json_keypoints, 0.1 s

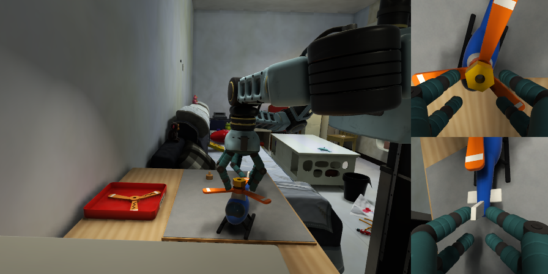R 336 -150 854, -3 62 -79, 90 -33 -30, 13, tips 19 -15 131, 19 15 131, -19 15 131, -19 -15 131. L 397 21 894, 0 0 -100, -100 9 0, 43, tips 18 30 131, 19 -30 131, -19 -29 131, -19 29 131. Base. Camera 516 612 1114, -5 -98 -18, -100 5 3
{"right": {"points": [339.5, -223.7, 948.0, 320.7, -144.1, 858.6, 350.6, -155.1, 848.8], "thumb": [18.5, -14.9, 131.2], "index": [18.6, 14.6, 130.8], "middle": [-18.6, 14.9, 130.8], "ring": [-18.6, -14.6, 131.2]}, "left": {"points": [397.3, 20.3, 1014.1, 365.8, 23.3, 894.1, 428.6, 17.8, 894.1], "thumb": [18.5, 29.7, 131.3], "index": [18.6, -29.6, 130.6], "middle": [-18.6, -29.1, 131.1], "ring": [-18.6, 29.1, 131.2]}, "base": [0.0, 0.0, 0.000]}

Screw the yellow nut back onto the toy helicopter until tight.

{"right": {"points": [339.7, -223.8, 948.0, 321.0, -144.2, 858.6, 350.7, -155.2, 848.8], "thumb": [18.5, -14.8, 131.2], "index": [18.6, 15.0, 131.7], "middle": [-18.6, 15.0, 130.7], "ring": [-18.6, -14.5, 131.6]}, "left": {"points": [387.7, 16.0, 1013.6, 360.6, -0.8, 893.7, 414.1, 33.2, 893.6], "thumb": [18.5, 29.6, 131.3], "index": [18.6, -29.9, 130.7], "middle": [-18.6, -29.4, 130.6], "ring": [-18.6, 29.9, 131.0]}}
